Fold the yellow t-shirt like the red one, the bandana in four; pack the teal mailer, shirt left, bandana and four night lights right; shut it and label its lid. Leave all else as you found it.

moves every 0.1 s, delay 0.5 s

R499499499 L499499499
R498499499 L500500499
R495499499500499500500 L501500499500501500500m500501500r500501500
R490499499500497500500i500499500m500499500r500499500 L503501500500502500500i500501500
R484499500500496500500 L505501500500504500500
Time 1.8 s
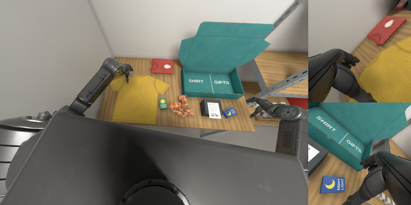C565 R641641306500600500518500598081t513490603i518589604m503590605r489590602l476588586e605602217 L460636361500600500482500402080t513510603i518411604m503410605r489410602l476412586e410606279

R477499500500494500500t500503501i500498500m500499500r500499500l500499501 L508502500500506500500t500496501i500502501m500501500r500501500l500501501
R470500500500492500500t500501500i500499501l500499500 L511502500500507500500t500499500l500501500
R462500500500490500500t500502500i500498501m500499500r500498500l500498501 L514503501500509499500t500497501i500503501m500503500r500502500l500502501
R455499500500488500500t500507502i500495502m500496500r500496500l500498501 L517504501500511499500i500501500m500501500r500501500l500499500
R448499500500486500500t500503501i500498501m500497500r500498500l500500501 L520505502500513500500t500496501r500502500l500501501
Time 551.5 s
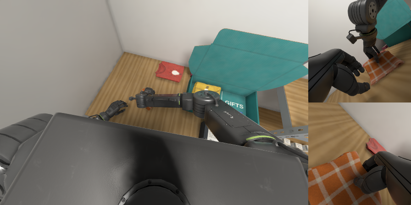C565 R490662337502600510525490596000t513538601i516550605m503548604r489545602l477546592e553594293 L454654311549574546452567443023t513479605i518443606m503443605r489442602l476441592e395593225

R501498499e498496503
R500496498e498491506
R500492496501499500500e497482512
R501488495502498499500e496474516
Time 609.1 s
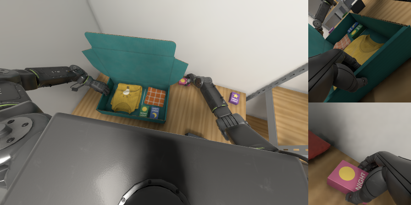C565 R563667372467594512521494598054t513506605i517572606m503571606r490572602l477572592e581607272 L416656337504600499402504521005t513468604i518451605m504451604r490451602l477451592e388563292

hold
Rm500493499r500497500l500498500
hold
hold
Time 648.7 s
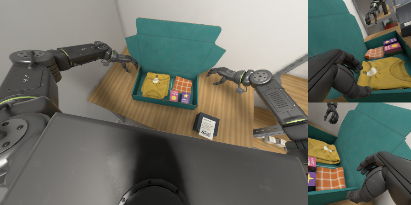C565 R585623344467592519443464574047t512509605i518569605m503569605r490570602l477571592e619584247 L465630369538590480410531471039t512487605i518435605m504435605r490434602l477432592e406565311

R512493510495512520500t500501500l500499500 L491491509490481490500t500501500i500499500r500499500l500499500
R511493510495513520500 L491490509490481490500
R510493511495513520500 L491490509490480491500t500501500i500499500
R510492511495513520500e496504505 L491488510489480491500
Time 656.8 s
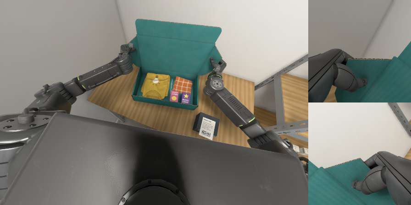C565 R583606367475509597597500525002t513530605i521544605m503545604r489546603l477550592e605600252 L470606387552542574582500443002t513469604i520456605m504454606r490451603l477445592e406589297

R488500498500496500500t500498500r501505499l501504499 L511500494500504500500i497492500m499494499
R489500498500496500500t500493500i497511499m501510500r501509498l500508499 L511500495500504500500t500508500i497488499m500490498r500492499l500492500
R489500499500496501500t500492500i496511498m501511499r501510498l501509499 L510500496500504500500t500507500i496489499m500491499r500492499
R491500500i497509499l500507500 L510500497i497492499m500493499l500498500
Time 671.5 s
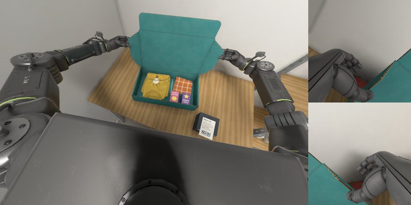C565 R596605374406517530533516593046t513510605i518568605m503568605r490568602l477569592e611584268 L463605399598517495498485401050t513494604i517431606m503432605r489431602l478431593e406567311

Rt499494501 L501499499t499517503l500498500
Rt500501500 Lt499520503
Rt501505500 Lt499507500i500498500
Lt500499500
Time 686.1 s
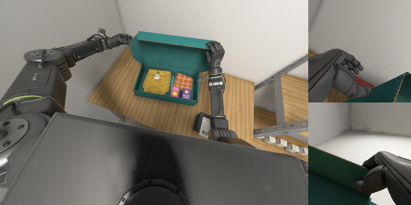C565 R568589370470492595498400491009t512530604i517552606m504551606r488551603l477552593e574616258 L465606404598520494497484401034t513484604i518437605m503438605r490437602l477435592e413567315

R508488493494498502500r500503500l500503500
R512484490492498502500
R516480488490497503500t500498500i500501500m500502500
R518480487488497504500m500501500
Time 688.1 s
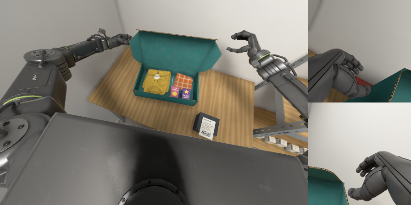C565 R593582366437547562520434572036t513515605i518564605m503563605r489564602l477566592e625569250 L465606404598520494497484401034t513484604i518437605m503438605r490437602l477435592e413567314

R503518509488499516500 L500499500506500499500
R499520508490502518500 L500499500506501499500
R497521508491503519500 L500500500506501499500
R494520508492503518500 L500499500506500499500
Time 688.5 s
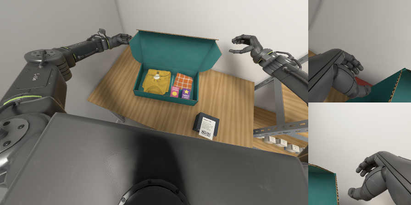C565 R600589370425548546521452585035t513515605i518563605m503563605r489564602l477565592e624563259 L465606404598520494497485401034t513484604i518437605m503438605r490437602l477435592e413567314

R493519508492503517500t500501500 L499499500506500499500
R492517506493503515500m500499500 L499499500506500498500
R492514505494503513500 L499499499506500498500
R492511504495502511500 L500499499506500499500
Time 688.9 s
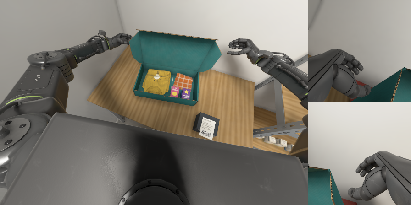C565 R602595374416540537525470592035t513516605i518563605m503563605r489563602l477565592e620564267 L465606404598519495497491400034t513484604i518437605m503438605r490437602l477435592e414569314

R493509503496502508500 L500499499505500499500
R494506502498501506500 L500499499
R496504501498501504500 L500499499502500499500
hold
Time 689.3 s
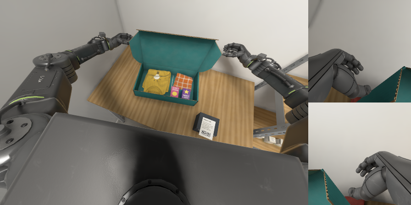C565 R600602377410526536533484593034t513516605i518563605m503563605r489563602l477565592e615569272 L464606405598518496496498400034t513484604i518437605m503438605r490437602l477435592e415571314

L500499498501500500500
hold
R500499498
hold
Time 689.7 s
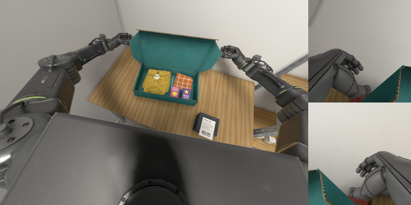C565 R597605378409518537536493593034t513516605i518563605m503562605r489563602l477565592e613572274 L464606405598517497496504400034t513484604i518437605m503438605r490437602l477435592e417573315

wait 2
R494500495502499499500t500499500i500501500m500501500r500501500l500501500 L501499493502500499500t500501500i500499500m500499500r500499500l500499500
R490501493504498499500t500497500i500503500m500503500r500502500l500502500 L502498488503500499500t500503500i500497500m500497500r500497500l500497500
R486501492504497499500r500503500l500503500 L505498486503501499500
R485500494502496499500 L507498488502502499500m500498500l500498500
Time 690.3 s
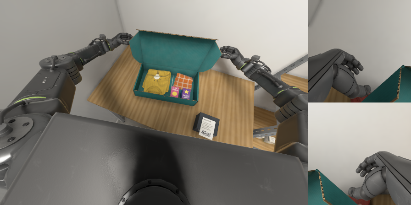C565 R597606379409516537537495593034t513516605i518563605m503562605r489563602l477565592e612572274 L464606405599517497496505400034t513484604i518437605m503438605r490437602l477435592e418573315

R485500496500495499500t500496500i500503500m500504500r500504500l500503500 L511499490501504500500t500504500i500497500m500496500r500496500l500497500
R485500498500495499500t500497500i500502500m500502500r500502500 L512500492501505500500t500502500i500498500m500498500r500498500l500498500
R485500498500494500500t500494500i500505500m500505500r500505500l500504500 L514500492500506501500t500505500i500495500m500495500r500495500l500495500
R483500498500494500500t500497500i500502500m500502500r500501500l500501500 L514499492500506500500t500503500i500498500m500498500r500498500l500498500
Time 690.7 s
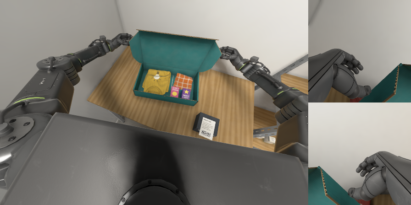C565 R595606377408516536536492593037t513515605i518565605m503564605r489565602l477567592e613573273 L465606403599516498496507400037t512486604i518435605m503436605r489435602l477433592e416574313

R483499497500495500500t500492500i500505500m500505500r500505500l500504500 L515499491500505500500t500507500i500495500m500495500r500495500l500498500
R483499497500496499500t500495500i500502500m500502500r500502500l500502500 L515499491500505500500t501505500i500498500m500498500r500498500l500499500
R483499498500496499500t500491499i500505500m500505500r500505500l500504499 L516499491500505500500t501508500i500495500m500495500r500495500l500495499
R483499500500495499500t500494499i500502500m500503500r500502500 L516499493500505501500i500498500m500498500r500498500l500497500
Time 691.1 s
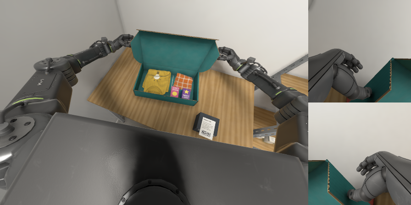C565 R590606376407517532530491595043t513512605i518567605m503567605r489568602l477570592e613573273 L468606401598516494492509401043t512488604i518433605m503432605r489432602l477430592e414574312

R483499501500495500500t501493499i500503500m500503500r500503500l500502499 L516499494500504501500t502506500i500497500m500497500r500497500l500497499
R483499501500496500500t501496500i500501500r500501500 L515499495500503501500i500499500m500499500r500499500
R484499501 L514499495501502500500t501502500
R486499500t501501501r500499500l499502499 L513498494t500498500i500501500m500501500r500501500l500499500
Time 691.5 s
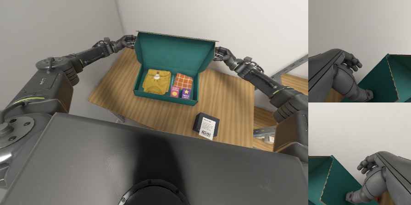C565 R585607376405517526525491596053t512506605i518572605m503572605r489572602l477575592e612573274 L473606398598516488486508401053t512494604i518428606m503428605r489427602l477427592e415574313

R488499500t501508501i500497500m500498500 L512498494t500496501
R490499499t501513501i500495500m500497500 L509499495t500489501i500504500m500503500
R493499499t501518500i499492500m500496500 L506499496t501484500i500508500m500505500
R495499499t500499500i500502500m500501500l499502499 L504500497t501483499i500509500
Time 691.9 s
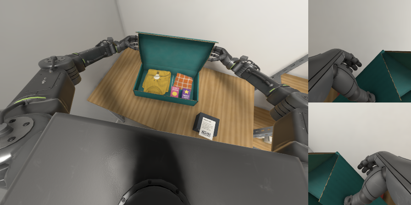C565 R580607376404517521520491598063t512499604i518575605m503575605r489575602l478574592e610573276 L478606397597517483481508402062t513500604i518425606m503425605r489424602l477425592e417574314

Rt500492499i500504500m500501500 Lt500506499i500497500m500498500
Rt500489499i500504500 Lt500512500i500494500
Rt500492499 Lt499513499i500494500
Lt500509499i500498500
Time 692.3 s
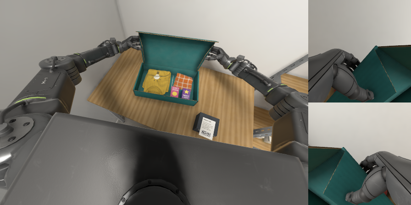C565 R576606377404517520519491598051t512509605i518571605m503573605r489575602l478574592e610573277 L482606395597517482480509402052t512492605i518428606m503427605r489425602l477424591e417574314

hold
Rt501499500
Rt501501501 Lt501500500
hold
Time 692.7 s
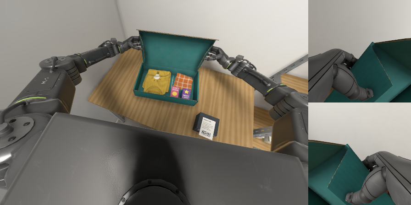C565 R575606377404517521519491598057t512504604i518574605m503573605r489575602l478573592e610573277 L483606395597517482481509402054t513494605i518427606m503427605r489425602l477424591e417574314

R499500498t501502501 L500499497t501498501
R499500496501500499500t501501500r500499500 L500499496i500499500r500501500l500501500
R499500494503500499500t500502500i500499500m500499500 L499500494502500501500t500495501i499500500m500501500
R498500492504501498500t500507500i500496500m500498500r500499500l499502499 L499501492504500501500t501490500i500503500m500503500r500501500
R498501489506501497500t500513500i500493500m500496500 L498502489507499501500t501483499i500507500m500505499r500501500
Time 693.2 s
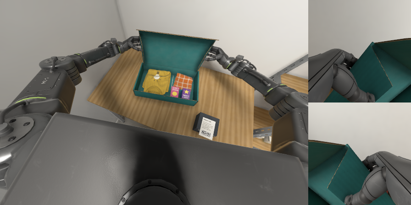C565 R575606377404517521519491598060t512501604i517574605m503573605r489575602l478573592e610573277 L483606395597517482480509402061t512500604i518426606m503426605r489425602l477424591e417574314

R498502486507501495500t500513500i500492500m500496500r500494500l500496499 L497502486509499501500t501475497i500512499m500507499r500502500l499501500
R497504483509501494500t501512500 L496503483511499502500t501482498i500509500m500505499r500505500l499505500
R497505481511501493500t501509499i500492499m500495499r500495500l500496499 L495505481513499502500i500509499m500507499r500507500l500507500
R497506479512501492500t501505499i500495499l499500500 L495506479514499502500t501496499i500507499m500505499r500504500l500504500
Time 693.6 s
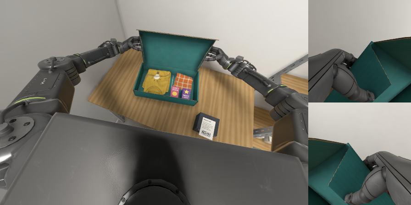C565 R575607376404518521519489598057t513504604i517573605m503573605r489574602l477573592e610574276 L482607394597518482480510402057t512496605i517425606m503427605r489426602l478425591e416574314

R497508478513502492500t500501500i500498500m500498500r500499500l499501500 L494507479515498502500t500502500i500504499m500504500r500502500
R497509478513502492500t500495500i500502500m500502500r500503500l500502500 L494508479515498503500t499511501i500497500m500497501r500497500l500499501
R497510478513502492500t500494500i500502500l500503500 L495509479515498502500t499512501m500496500r500496500
R496510479513502492500t500494500i499502500m500502500 L496510479515498502500t500512500i499497500m500496500l500498500
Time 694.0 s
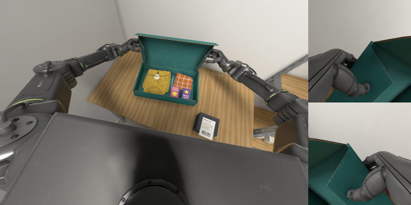C565 R574608372405521523519480596045t513512605i518570606m503570605r489569602l478569592e613575272 L481608390597522485481520404035t513479604i518431606m503431605r489430602l477429591e412576311

R495511479513502493500t500496500l500502500 L497512479515498502500t500508500i499499500l500497500
R495512480513503493500t500497500 L497513479515497502500t501506500
R495514480513503493500i500498500 L497513480515497502500m500501500
R495515481513503493500 L497514481515497501500i500499500m500501500l500499500
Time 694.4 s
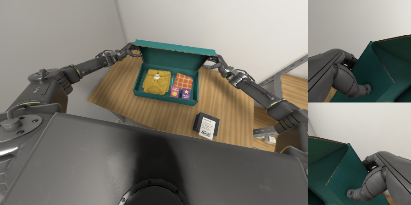C565 R574611365408527529518464592046t513511604i518570605m503570605r489570602l477570592e615579265 L480610384596527491482535408041t512485604i518431605m503431605r489431602l477430592e407579305

R495516482513503493500t500502500r500497500l500497500 L497515481515497501500t501494500i500503500r500505500l500505500
R495516483513503493500t501508500i500496500m500498500r500495500l500495500 L498516482515497501500t501487500i500506500m500502500r500500499l500501500
R496517483513504493500t501513499i500494500m500497499r500499500 L498516483514496501500t501482499i500509500m500504500r500503500l500504499
R496517484514504493500t501511500m500497500r500499500 L498517484514496501500t501485499i500507500r500502500
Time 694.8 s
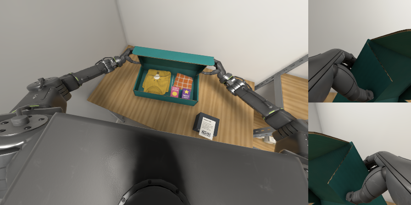C565 R573615359411530536517450585053t512507604i517573605m503572605r489571602l477573592e616584259 L478615378595530499483550415054t512495604i517428605m503428605r489429602l477427592e404584299

R496518485513504494500m500497500l500498500 L498517484514496501500t501491499i500507499m500505499l500505500
R496517486512504495500t501503500m500497500l500497500 L498517486513497501500t501496500l500505500
R497516488511504495500t500501500 L498516488512497501500t501500500i500505500
R497514490509503496500t501500500i500498500 L499514490510497500500t501501500i500503500m500502500
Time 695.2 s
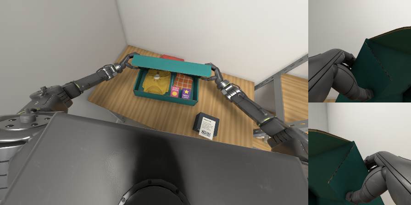C565 R572620354415531543515436575051t512508604i518572605m503572605r489570603l477569592e614589254 L477620372595531508485564425048t512490604i518429605m503429605r489430602l477429592e403589294

R498511493508502497500m500499500 L499511492508497500500t500502500
R498508495505502498500t500499500 L500509494506498500500
R498505497504501498500i499499500 L500506496504499500500t500502500i499502500
R498503498
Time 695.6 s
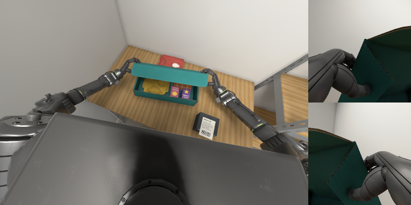C565 R571625349420530552513425564044t512514605i518570605m503570605r489570603l477566592e611595250 L476625368594531517487575435038t512483604i518432605m503432605r489431602l477435592e404595290

Li500501500
hold
L501500499t501501500
hold
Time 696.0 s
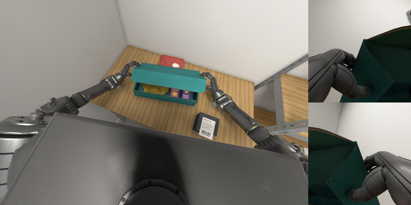C565 R570629347423529556512419557045t512512605i518569605m503569605r489570602l477565592e608598248 L476629366593529523489581442040t512485604i518433605m503432605r489432602l477436592e406598287

Lm500501500
Rt500499500 L500500499
L498500500
L495499501
L490498502t501502500i499500500m500499500r500499500l500497500
L484498503t501503500i500498500m500498500r500498500l500493500
L478497504t501504500i500496500m500496500r500497500l500493500
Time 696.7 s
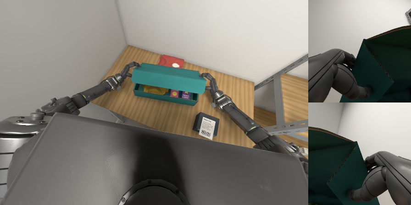C565 R570630347423529557511418556045t512512604i517569605m503569605r489570602l477565592e608599248 L476629366593529523489582443042t512487604i518432605m504432605r489432602l477436592e407599287

R499500499i500499500 L475496505r500497500l500493500
Rt501500500 L477494503500499500500t501503501l500496500
L481492501498499501500e487488500
L488489497495498504500t500501500
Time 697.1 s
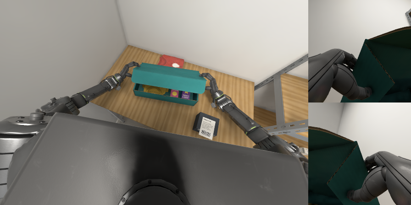C565 R570630347423529557511418556046t512511604i517569605m503569605r489570602l477565592e608599248 L475629366593529523488582443044t512489604i518432605m504432605r489432602l477436592e406599287

L493486494491497506500r500499500l500499500
L496483490488496508500t500499500
L498480488486495509500
L499477487485495510500
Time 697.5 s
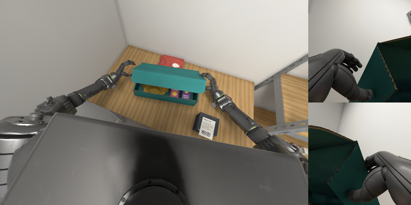C565 R570629347423529557511418556047t512511604i517570605m503570605r489570602l477565592e608599248 L467628368593529523489581443052t513493604i518428605m503428605r489428602l477426592e404596287

L500475488485495510500i500499500m500499500
L500474488485495510500
L501474488485495510500
L503475488486495510500
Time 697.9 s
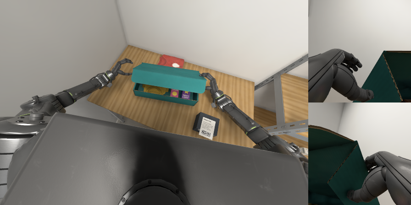C565 R570629347423529557511418556047t512511604i517570605m503570605r489570602l477565592e608599248 L464624366590536523486576436053t513494604i518428605m504428605r489427602l477425592e396590285

L504477489486495510500t500501500
L506480490485495510500
L507484491486495510500
L510487492489496508500
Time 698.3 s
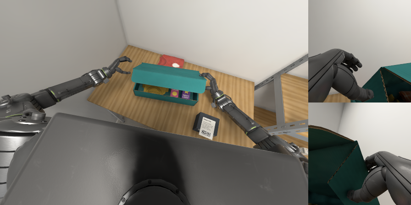C565 R570629347423529557511418556047t512511604i517570605m503570605r489570602l477565592e608599248 L464617363584550521483561423053t513493605i518428605m504428605r489427602l477425592e387579280

L515491491494497507500
L524493487498498505500
L534495483502499504500
L544495479503499503500
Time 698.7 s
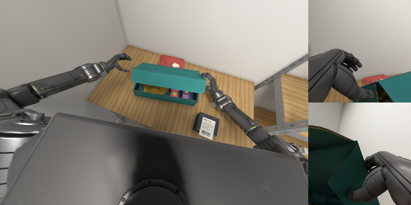C565 R570629347423529557511418556047t512511604i517570605m503570605r489570602l477565592e608599248 L465610359576563516481545413053t513494605i518427605m503427605r489427602l477425592e382569279

L552495476504499502500
L558495474504498502500e529548511
L561496473504498502500e537550514
L562496473504498502500
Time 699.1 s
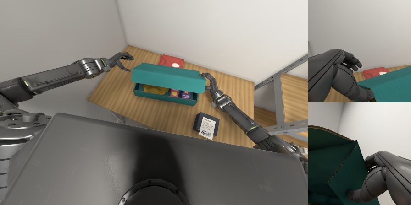C565 R570629347423529557511418556047t512511604i517570605m503570605r489570602l477565592e608599248 L469607357569571513482534408054t513494605i518427605m503427605r489427602l477425592e382566280

L561497474504499503500r500499500
L559498476503499503500
L559499479502499504500i500499500m500499500
L562500482501499504500e566534517
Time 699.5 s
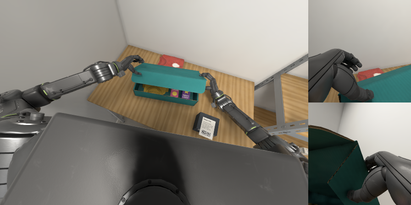C565 R570629347423529557511418556047t512511604i517570605m503570605r489570602l477565592e608599248 L485606350567573516482537409054t513494605i518427605m503427605r489427602l477425592e388579282

L564502485501498504500e570528517
L561503489501498504500
L554504491501498503500t500501500l500499500
L542504494500499503500
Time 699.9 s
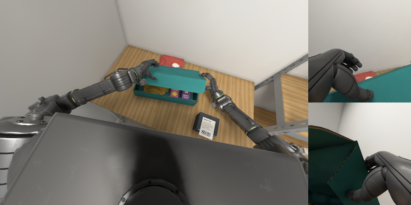C565 R570629347423529557511418556047t512511604i517570605m503570605r489570602l477565592e608599248 L506605341564574521482540410054t513494605i518427605m503427605r489427602l477425592e403596287

L531505496500499503500
L519505497
L510506498500499502500
L504507498
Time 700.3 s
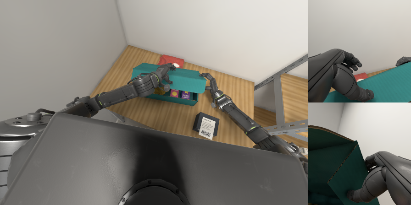C565 R570630347423529557511418556047t512511604i517570605m503570605r489570602l477565592e607599248 L527606337560577523483540410055t513494605i518427605m503427605r489426602l477425592e425607292

L501509499
L499509499
L499507499
L498504500
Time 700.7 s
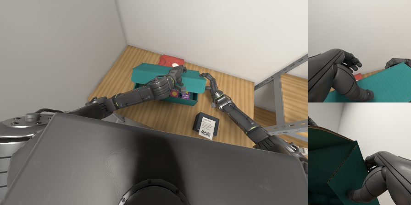C565 R570630347423529557511418556047t512511604i517570605m504570605r489570603l477565592e607599248 L539608335557579524482540410055t513495605i518427605m503427605r489426602l477425592e439610293

hold
hold
Lt499500500
hold
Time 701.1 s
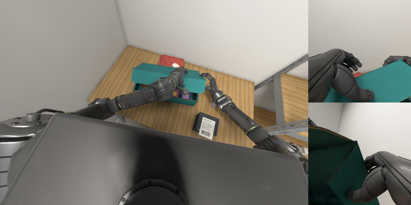C565 R570630347423529557511418556047t512511604i517570605m504570605r489570603l477565592e607599248 L540610335556580524482540410055t513495605i518427605m503427605r489426602l477425592e441611292

Lt498500499
hold
hold
L498500500
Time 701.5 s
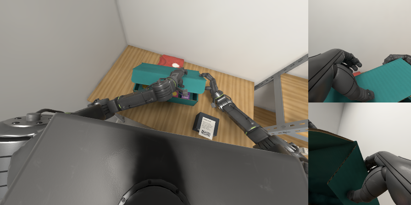C565 R570630347423529557511418556047t512510604i517570605m504570605r489570603l477565592e607599248 L540612335556580524482539410056t514495605i518427605m503427605r489426602l477425592e440611292

Ri500499500
Lt498499500
L498500500
Lt498499501
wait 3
L499501500501500500500
L499503501t499499500l499500500
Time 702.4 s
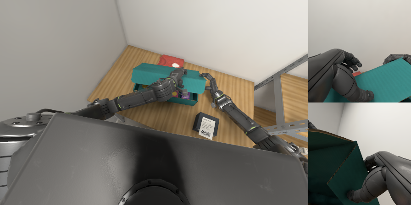C565 R570630347423529557511418556047t512510604i517570605m504570605r489570602l477565592e607599248 L540612336556580524482539410056t513495604i518427605m503427605r489426602l477425592e440611292

L499506501t500498500i500503500m500501500
L499509502501500500500t500492500i500505500m500503500r500501500e497499501
L499510502t500486499i499508500m500504500e496500500
R499499499 L499510503502501499500t500487499m500504500l500499500
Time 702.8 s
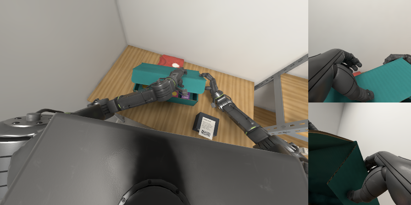C565 R570630347423529557511418556047t512510604i517570605m504570605r489570602l477565592e607599248 L540612336556580524482539410055t513495605i518427605m503427605r489426602l477425592e440611292

R502499499501500499500 L499509503t499503500i500496500m500499500l500498499
R506498498501499497500 L499507502t498507500
R514497498503498494500t501501500l500502500 L499505501t497508500m500497500l500500499
R520495496504496491500t501501500l500504500 Lt497506499m500499500l500501500
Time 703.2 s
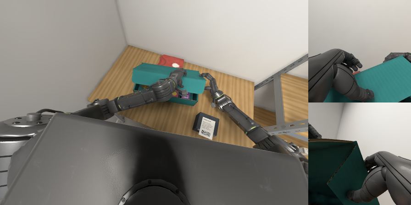C565 R570630347423529557511418556047t512510604i517570605m504570605r489570602l477565592e607599249 L540614336555579525482540410050t513493605i518430605m504428605r489427602l477426592e440611292

R525495494506495487500m500501500l500506500 Lt497504499
R525496494507494483500m499500500l500504500 Lt497502499
R520499493509493481500m499500500 Lt497501500
R513501494509492480500t500502500m500499500r500499500l500499500 Lt496500500
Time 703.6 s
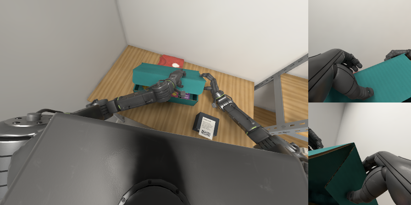C565 R571630347423530557509417556048t512509604i517569605m504569605r489570602l477565592e608599248 L540617337556579525482542411050t515492605i518429605m504429605r489427602l477425591e439611291

R507505493509492479500t500501500i500499500 Lt496499500
R504508492509492479500t500502500i500498500m501498500r500498500l500498500
R502512491509492479500t500505500i500497500 Lt497498500
R500516490509492479500t500502500i500498500r500498500 Lt497497500
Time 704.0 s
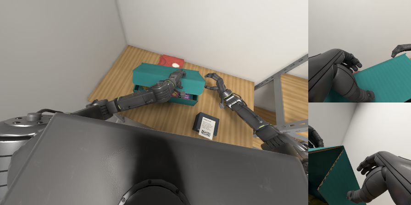C565 R580629345425538555493414550047t512509604i517569605m503569605r489570602l477571592e611594249 L540617337556579525482542411055t514496604i518428605m504428605r489427602l477426591e438611291

R499519490509492479500t500504500i500498500m500499500
R498522490509492479500t500499500i500499500l500499500 Lt497496500
R497525490509492480500t500499500m500499500
R496527491508492481500t500499500r500499500 Lt497495500
